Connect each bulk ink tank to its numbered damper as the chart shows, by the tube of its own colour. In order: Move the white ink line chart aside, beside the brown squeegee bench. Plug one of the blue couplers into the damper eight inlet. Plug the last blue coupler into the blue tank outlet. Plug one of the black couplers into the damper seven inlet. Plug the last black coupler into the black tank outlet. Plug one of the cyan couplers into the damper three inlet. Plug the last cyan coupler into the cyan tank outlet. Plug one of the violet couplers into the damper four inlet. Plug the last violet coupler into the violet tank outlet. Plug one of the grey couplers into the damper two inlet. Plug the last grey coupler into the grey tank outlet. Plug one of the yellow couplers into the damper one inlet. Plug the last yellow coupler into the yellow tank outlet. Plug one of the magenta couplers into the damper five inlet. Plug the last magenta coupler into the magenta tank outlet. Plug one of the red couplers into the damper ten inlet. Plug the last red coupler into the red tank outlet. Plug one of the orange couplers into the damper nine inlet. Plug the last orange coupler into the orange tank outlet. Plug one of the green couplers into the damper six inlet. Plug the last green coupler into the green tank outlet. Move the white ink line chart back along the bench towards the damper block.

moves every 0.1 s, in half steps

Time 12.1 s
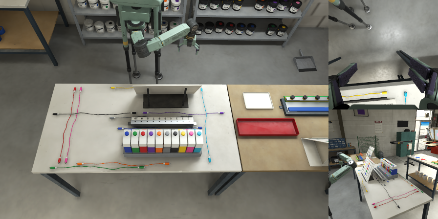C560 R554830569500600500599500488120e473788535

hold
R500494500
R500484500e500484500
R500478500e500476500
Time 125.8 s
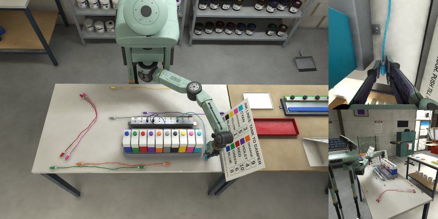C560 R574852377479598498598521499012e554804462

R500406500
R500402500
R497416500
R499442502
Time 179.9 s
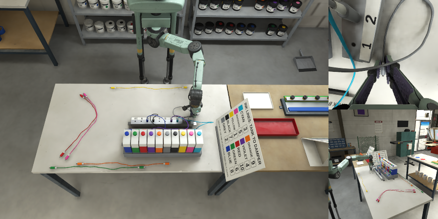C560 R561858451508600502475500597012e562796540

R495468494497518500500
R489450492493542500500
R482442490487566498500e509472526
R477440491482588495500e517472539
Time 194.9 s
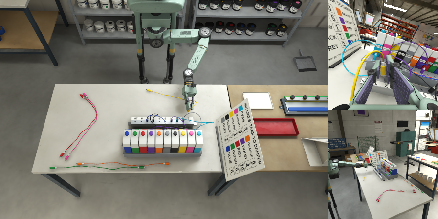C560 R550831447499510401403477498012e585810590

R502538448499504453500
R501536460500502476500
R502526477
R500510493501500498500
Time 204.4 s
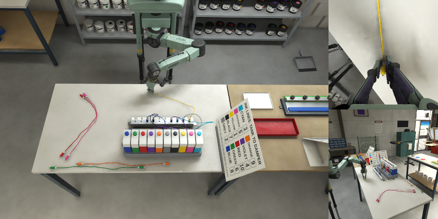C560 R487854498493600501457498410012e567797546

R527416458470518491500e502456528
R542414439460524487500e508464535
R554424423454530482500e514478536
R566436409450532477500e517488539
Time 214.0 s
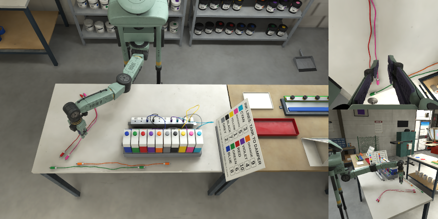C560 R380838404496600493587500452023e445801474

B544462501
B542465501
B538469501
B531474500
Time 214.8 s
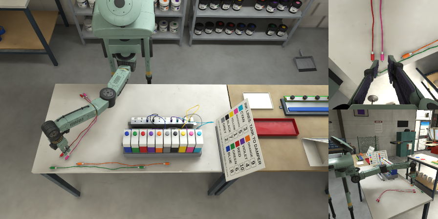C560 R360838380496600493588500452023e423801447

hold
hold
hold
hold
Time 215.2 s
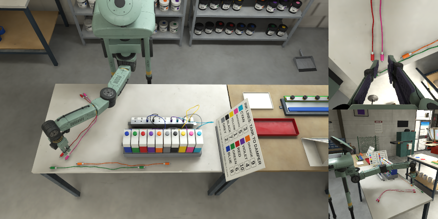C560 R361838380496600493588500452023e424801447

hold
hold
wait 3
R499520502
R496544502
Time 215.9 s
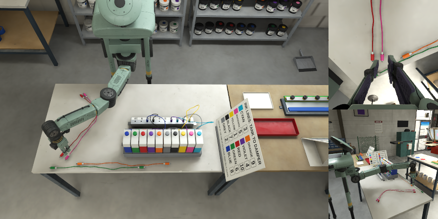C560 R361839380496600492588500452023e424801447

R494564501500498500500
R494570501
R496564502
R500548500
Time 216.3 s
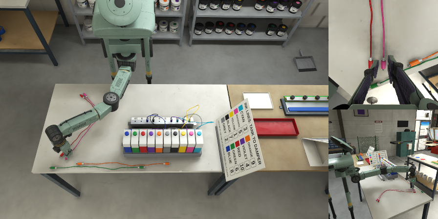C560 R359853380496600492588500452023e428809445

R500532500
R500518500
hold
R500502500
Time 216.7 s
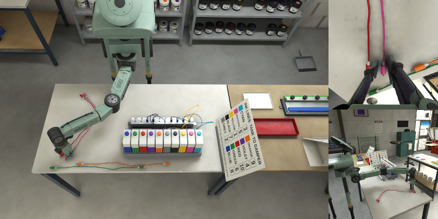C560 R360858380496600492588500452023e429812444

hold
hold
R500500500500500500477
hold
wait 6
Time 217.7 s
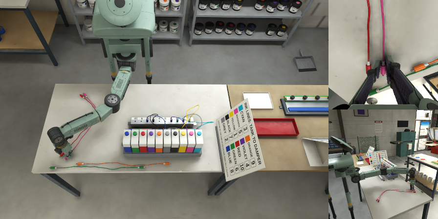C560 R360858380496600492588500452013e429812444

hold
hold
hold
hold
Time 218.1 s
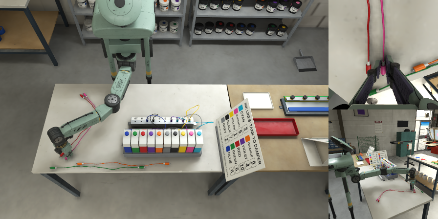C560 R360858380496600492588500452012e429812444

R500492500e503488502
R500476500
R500450500
R500422500
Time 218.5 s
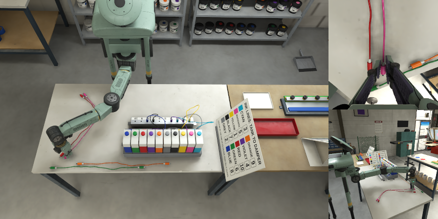C560 R360853380496600492588500452012e428808445

R500404500
R500400500
R499414502
R500438500
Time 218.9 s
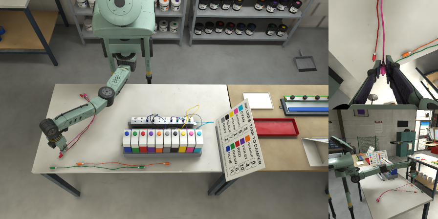C560 R360832380496600493588500452012e420798449

R500466500
hold
R500498500
hold
hold
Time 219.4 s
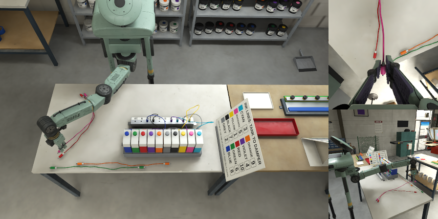C560 R360828380496600492588500452012e418796450

B498502500
B494506500
B488513500
B481520500
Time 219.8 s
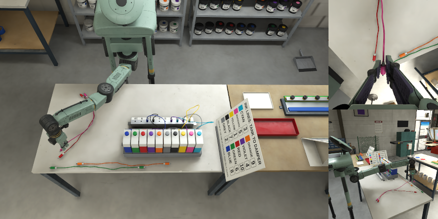C560 R363828384496600493588500452012e420796453

B475526499
R502498501499500502500 B470530499
B466535499
B464537500
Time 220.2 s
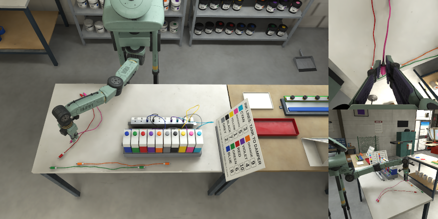C560 R376828398496600492588500452012e433796465

B461540499
B461540499
B461540499
B462539500
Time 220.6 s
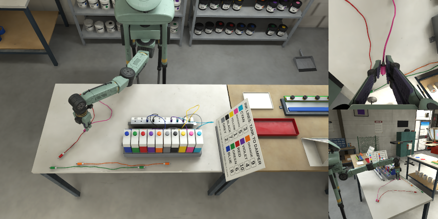C560 R393828416496600492588500452012e450796483

B466536500
B469533499
B474527499
B478521500
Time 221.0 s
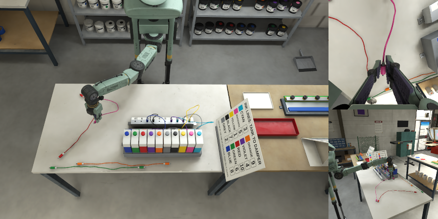C560 R406828429495600492588500452012e464796496

B485515500
B491509500
hold
hold
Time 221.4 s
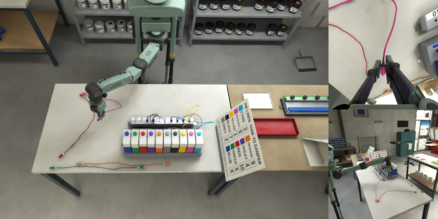C560 R409828432495600492588500452012e468796501

hold
hold
hold
hold
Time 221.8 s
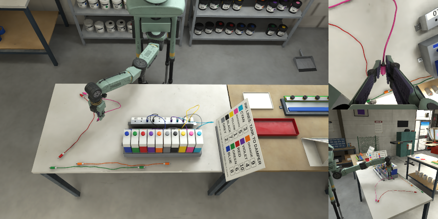C560 R409828432496600492588500452012e468796501

hold
hold
hold
hold
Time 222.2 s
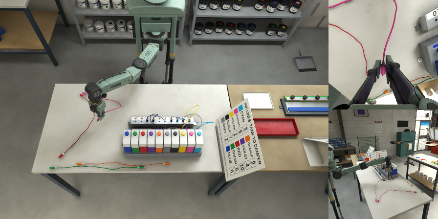C560 R409828432496600492588500452012e468796501

R516498509498504499500
R537494521493510495500
R559490531487522491500
R570488539481534485500
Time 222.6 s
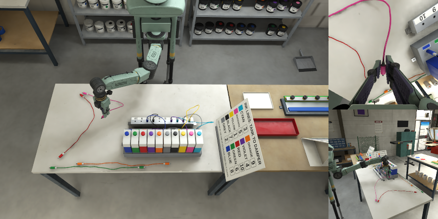C560 R418826437500599484581491442012e483797497

R580488546476544478500e622486497
R598486552470558467500e631476511
R616488554466570454500e636472525
R622492549467572445500e627468538
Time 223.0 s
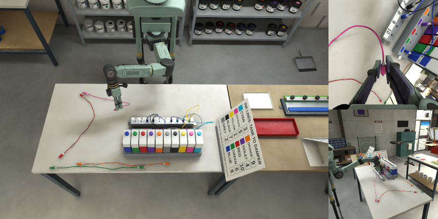C560 R440824448512590458541457420012e512793499

R628500543470568438500e622464549
R628504533474562433500e611462558
R630508530476560427500e606460569
R631510528478554423500e600466577
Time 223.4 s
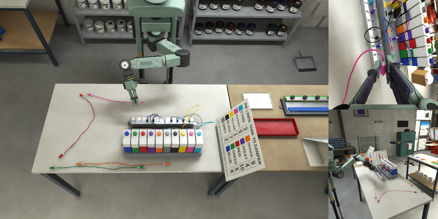C560 R467825455527568431475436427012e537785512

R628510523480548420500e592488571
R630512513482542414500e588512566
R621514494482534414500e576526558
R608518464483528413500e558530546
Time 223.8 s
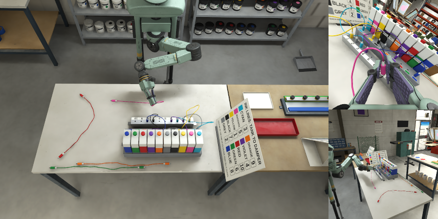C560 R494828456537536414422461451012e556786527

R594524439486522415500e540536526
R572534421489514429500e520540502
R549542422491508450500e508548486
R527540443496502475500e503542482
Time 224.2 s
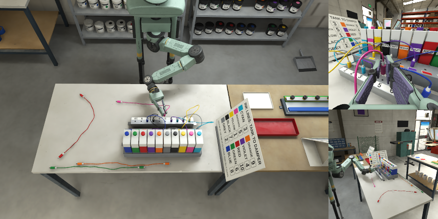C560 R509835441540511409408499460012e562794529

R514528466499500492500
R506512485
R501504496
R500500497500500500500
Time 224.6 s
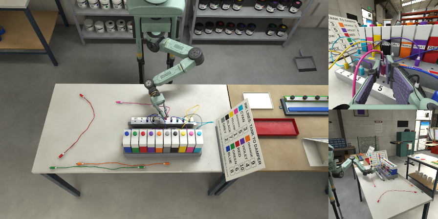C560 R510838438540511409408500460012e562798527

R498500499
hold
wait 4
R498500499
hold
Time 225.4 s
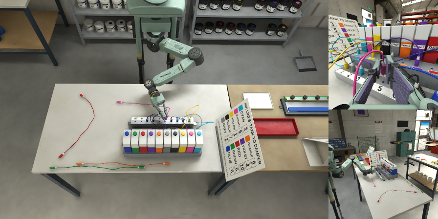C560 R510838438540510409408500460012e562798527

hold
hold
R499512502
R499524502
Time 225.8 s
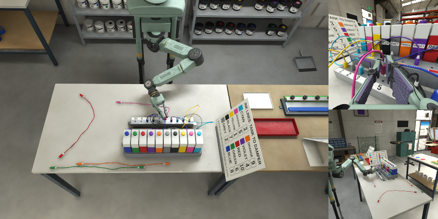C560 R509840438540510409408500460012e562798527

R499526502
R500520500
R500516500
R500518500
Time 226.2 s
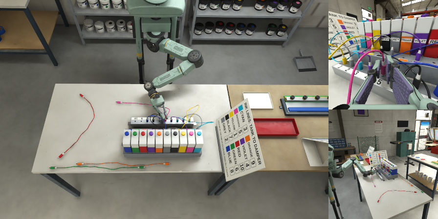C560 R509844438540510409408500460012e561801525

R499524502503500502500
R497532500506500502500
R498542499509500504500
R500552497514502505500
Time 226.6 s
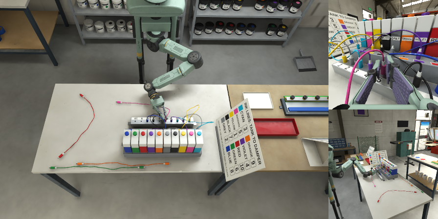C560 R509846438541510409409500459012e561803524

R500552497515502506500
R498542499
R498526499509502504500
R499510502506502502500
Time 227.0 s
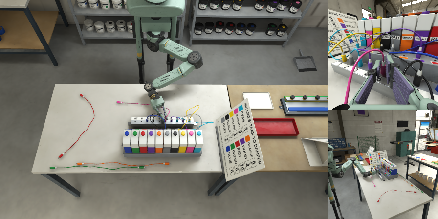C560 R509846438540510409408499460012e561804524

R499500502504500501500
R496494502503500500500
R496492502
hold
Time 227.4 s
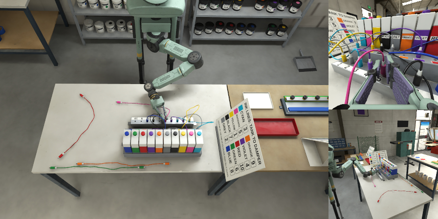C560 R509846438540511409409500459012e561803525

hold
R499498502
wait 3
R500500500
hold
hold
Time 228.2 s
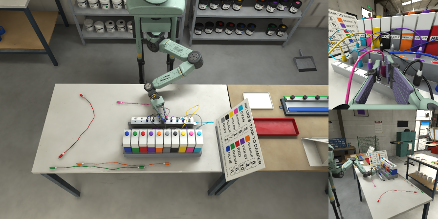C560 R509846438540511409408500460012e561803525

hold
R500500500500500500512
hold
hold
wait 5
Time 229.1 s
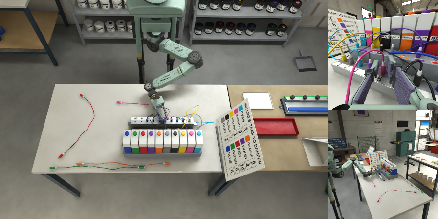C560 R509846438540511409408500460024e561803525

R498498503
R489494519500500503500
R478488538504500508500
R465480561512498521500
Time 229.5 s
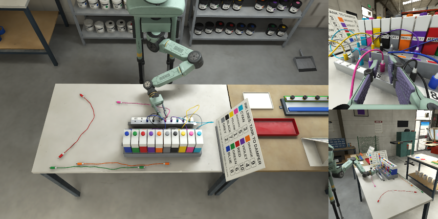C560 R507845442540513409408498460024e562803525

R450472575521496537500
R437466576530492551500e500512497
R426462568538486558500e481484482
R414468557540482557500e454450468
